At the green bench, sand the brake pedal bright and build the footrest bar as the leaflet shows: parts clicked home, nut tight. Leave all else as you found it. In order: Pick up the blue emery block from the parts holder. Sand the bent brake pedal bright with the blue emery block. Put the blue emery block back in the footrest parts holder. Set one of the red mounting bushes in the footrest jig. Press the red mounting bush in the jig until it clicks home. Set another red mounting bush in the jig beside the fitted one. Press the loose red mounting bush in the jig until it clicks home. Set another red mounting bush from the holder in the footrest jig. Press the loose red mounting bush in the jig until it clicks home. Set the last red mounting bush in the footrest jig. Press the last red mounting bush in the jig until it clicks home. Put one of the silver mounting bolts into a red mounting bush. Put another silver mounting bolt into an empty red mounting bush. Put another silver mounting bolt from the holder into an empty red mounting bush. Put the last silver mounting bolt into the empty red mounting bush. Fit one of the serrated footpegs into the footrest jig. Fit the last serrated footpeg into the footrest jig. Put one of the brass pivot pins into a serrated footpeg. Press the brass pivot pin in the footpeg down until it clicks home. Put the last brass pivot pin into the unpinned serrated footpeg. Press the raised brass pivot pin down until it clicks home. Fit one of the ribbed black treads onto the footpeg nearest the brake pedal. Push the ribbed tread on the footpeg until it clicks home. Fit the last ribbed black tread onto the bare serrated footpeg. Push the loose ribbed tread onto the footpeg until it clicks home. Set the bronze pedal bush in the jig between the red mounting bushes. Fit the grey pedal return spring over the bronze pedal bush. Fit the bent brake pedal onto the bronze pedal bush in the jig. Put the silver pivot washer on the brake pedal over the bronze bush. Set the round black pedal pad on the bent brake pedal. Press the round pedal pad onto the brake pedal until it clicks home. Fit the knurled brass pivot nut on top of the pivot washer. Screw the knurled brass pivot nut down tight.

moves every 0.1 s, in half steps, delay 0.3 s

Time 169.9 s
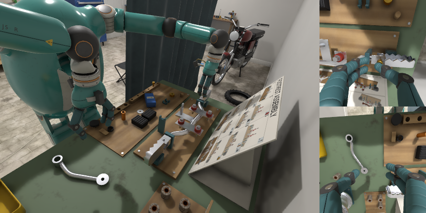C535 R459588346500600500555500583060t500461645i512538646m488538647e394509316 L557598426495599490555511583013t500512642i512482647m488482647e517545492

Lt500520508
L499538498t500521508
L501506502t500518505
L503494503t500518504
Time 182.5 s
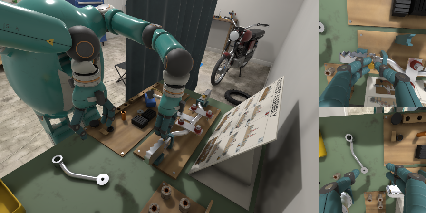C535 R459588345500600500555500583060t500461645i512538646m488538647e394508317 L510598356497600498555504583008t500512646i512489647m488487647e496543431

L492478485493500504500t500504500m500498500
L489488480491500504500
L485500477491500504500
L490510485493500502500
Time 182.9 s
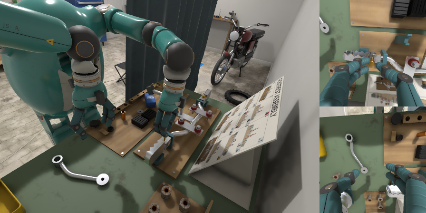C535 R459588345500600500555500583060t500461645i512538646m488538647e394508317 L509594356496600496555505583016t500516646i512485647m488483647e496541431

L497516495
L502518501
L502518501
L500522500
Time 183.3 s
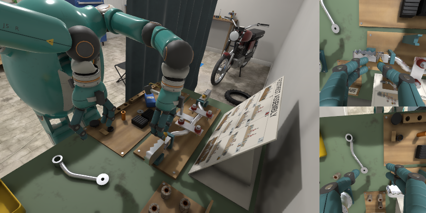C535 R459588345500600500555500583060t500461645i512538646m488538647e394508317 L507593352493599490555512583020t500519646i512482647m488482646e495541431

L500522500t500502500
L502520501t500503501
L502526501
L502528499t500505502
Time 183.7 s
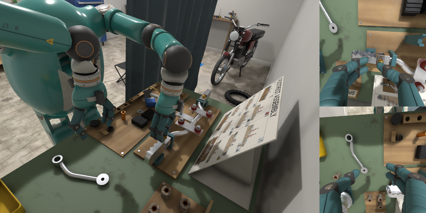C535 R459588346500600500555500583060t500461645i512538646m488538647e394508317 L507597352494599490555512583018t500517645i512482647m488482646e495543431

L502524499
L500520500t500506503
L500518500
L502520501t500507503
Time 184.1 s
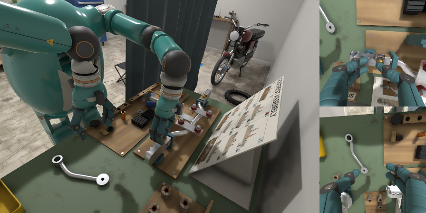C535 R459589345500600500555500583060t500461645i512538646m488538647e394508317 L507600351494599490555512583018t500517644i512482647m488482646e495545431

hold
Lt500509504
hold
Rt500496500i500504500m500504500 L499514502t500515504i500496499m500496500
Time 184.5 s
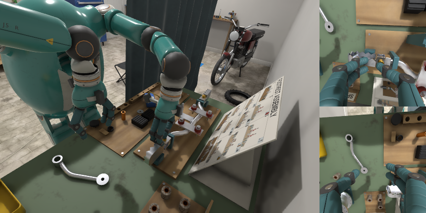C535 R459588346500600500555500583060t500461645i512538646m488538647e394508317 L507600352494599490555512583017t500516644i512482647m488482646e495545431

Rt500487500i500513500m500513500 L503492511t500526503i500487499m500487500
R504498501498504499500t500484500i500516500m500516500 L507468527t500538501i500480500m500479500
R509492519497516497500 L514460562500500500500t500541497i500475500m500475500e551482564
R519492538497532495500 L515468591502500499500t500522498i500474500m500474500e562486591
R529508555495548495500 L517486606504500499500t500506500e560498599
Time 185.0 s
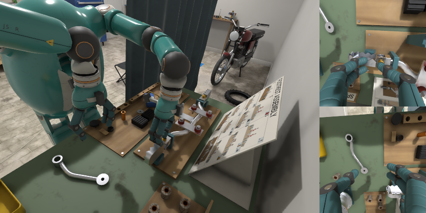C535 R459589345500600500555500583069t500456646i512542647m488542647e394508317 L507600352494599490555511583029t500524646i512478646m488478646e496545432

R536526568493562496500t500499500 L517494606504500499500t500497501e550504598
R540530573491568495500i500501500m500501500 L519492605504500499500e538500597
R541532577491570495500 L519492605504500499500e530498595
R541534577491570495500 L517496606504500499500e524498596
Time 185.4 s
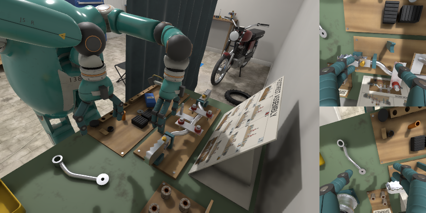C535 R463588353503600497573500569092t500445646i512554647m488554647e400506320 L510593370495600492555510583094t500560645i512449647m488448647e508543449

R542534575491568495500 L516496604504500499500e518496596
R542530574490568497500 L518492602504500499500
R540532575492570500500 L518494604506500500500
R540532575491568502500 L517494606
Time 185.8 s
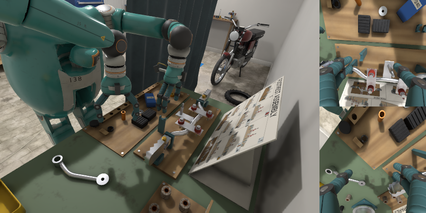C535 R472596369502599489597500523093t500444646i512555647m488555647e419505333 L514592393497600494555507583094t500556645i512445647m488445647e516543471

R540530569491562502500 L518494604504500499500
R534526559494552500500 L518494602504500499500
R525518544496540501500 L518494596504500499500
R512510524498522501500 L513494582504500499500
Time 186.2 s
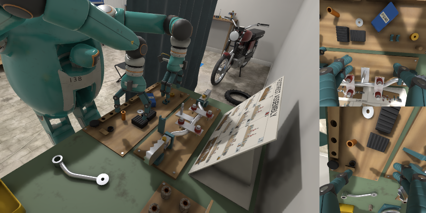C535 R482603387493598482594501467093t500444646i512555647m488555647e440511355 L519590419498600497555504583094t500556645i512445647m488445647e516540498

R502504507498508499500 L510496563502500499500
L506498533
R501500498 L503500511
hold
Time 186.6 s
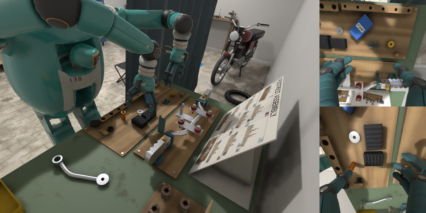C535 R487606396487597481583500445093t500444646i512555647m488555647e444515363 L522589437499600499555501583094t500556645i512445647m488445647e513538512

hold
hold
hold
R502516499t500509500i500492500m500492500
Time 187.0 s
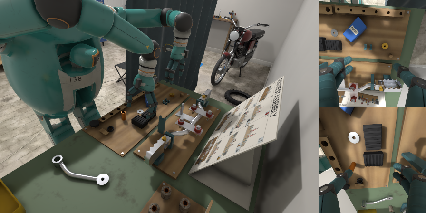C535 R487606395488597481583499444093t500444646i512555647m488555647e444515363 L523588441500600499555501583094t500556645i512445647m488445647e512536516

R504530499t500512500i500488500m500489500
R506540500500502500500t500511500i500488500m500489500 L500502500
R506542502i500488500m500488500e510524509
R502540501t500504500i500488500m500488500e508522508 Le501492498
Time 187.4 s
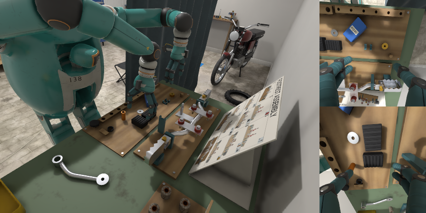C535 R487609395488597481583500444085t500449646i512551647m488551647e444515363 L523588441500600499555501583094t500556645i512445647m488445647e512536516

R502530501t500504500i500488500m500488500e505518505
R502516501t500506500i500488500m500488500e503510503
R498508499t500511500i500501500m500488500e502506501
R498504499t500508499i500496499m500495499e500502500
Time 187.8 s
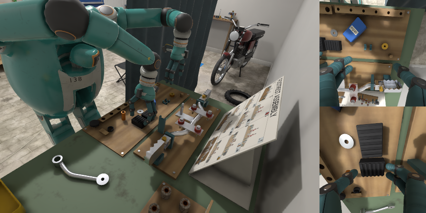C535 R488617395488597481582500443062t500457646i512536647m488536647e446521364 L523588441500600500555500583094t500556645i512445647m488445647e512536516

Rt500523494i500483495m500484495
Rt500537487i500470490m500472490
Rt500540485i500468489m500468489
Rt500540484i500467489m500467488
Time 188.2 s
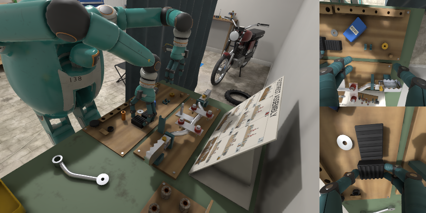C535 R488618395488597481583499444053t500462645i512532646m488532647e447522365 L523588441500600499555501583094t500556645i512445647m488445647e511535516

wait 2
R501494498
R501486498499498498500
R501480498
R499478496499498498500
R500478492499498498500
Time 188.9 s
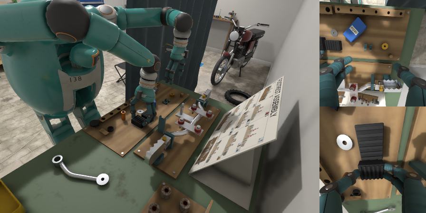C535 R488618395488597481583499444050t500464645i512531646m488531646e446521364 L523588441500600500555501583094t500556645i512445647m488445647e511535516

R501478490499498498500
R502480486499500498500
R501480482 L497500497
R500482477505500495500 L482500481499500496500
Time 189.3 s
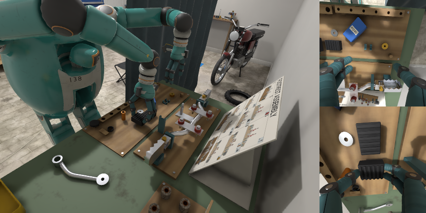C535 R488613394490597480583497445050t500464645i512531646m488531646e445518363 L523588441500600499555501583094t500556645i512445647m488445647e511535516

R501482471515502492500 L467504460498500493500
R501486465531502486500e456490418 L452520439494502490500
R502488461547504479500e435502387 L441538428492500490500
R501490457557508472500e415522369 L435546425492500490500
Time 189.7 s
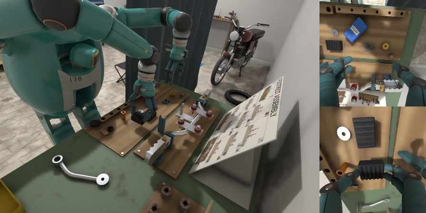C535 R488609390493598481583495445050t500464645i512531646m488531646e443515359 L522588440501600499555500583094t500556645i512445647m488445647e512536515

R500494454561514465500e395542368 L436548423493500488500
R498496454563520459500e382560377 L437544425493500488500
R498498452562524453500e373576393 L438542430492500490500
R498506454557530449500e375586417 L447540442494500492500
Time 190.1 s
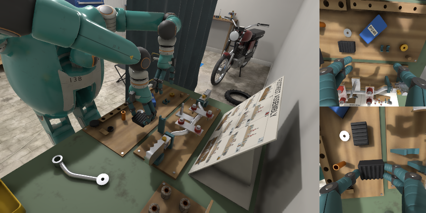C535 R489607383508599512581500441050t500464645i512531646m488531646e429516337 L510595425509599494555500583094t500556645i512445647m488445647e516542503

R500502454552538446500e381584441 L461526454494500492500
R499508458545544448500e407570462 L478516475
R498512460541548449500e437554479
R500508469533550453500e471540492
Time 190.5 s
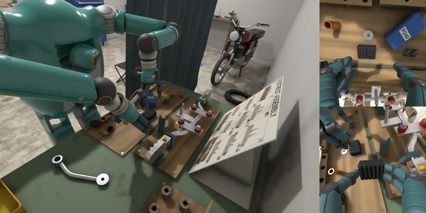C535 R490605373546575548570503428050t500464645i512531646m488531646e403531314 L497604410517598489555500583094t500556645i512445647m488445647e517550486

R501510467524556459500
R501510471518560465500
R501510473512564472500
R502508478505566481500
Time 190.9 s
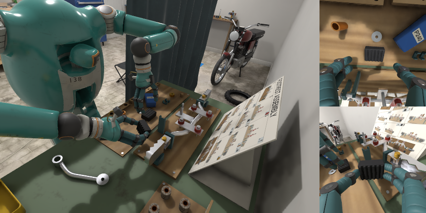C535 R490606365583536542543507410050t500464645i512531646m488531646e388543309 L494606407519598488555500583094t500556645i512445647m488445647e517551481

R503508482500566492500
R504506486498562501500e559558536
R505504491496558507500e566548540
R504502493494552513500e561542541
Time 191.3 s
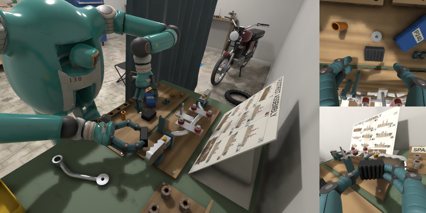C535 R490608357599513494493511401050t500464645i512531646m488531646e395561313 L494606407518598488555500583094t500556645i512445647m488445647e517551482

R505502495493544517500e543548541
R505498497497530512500
R501500498499512504500
hold
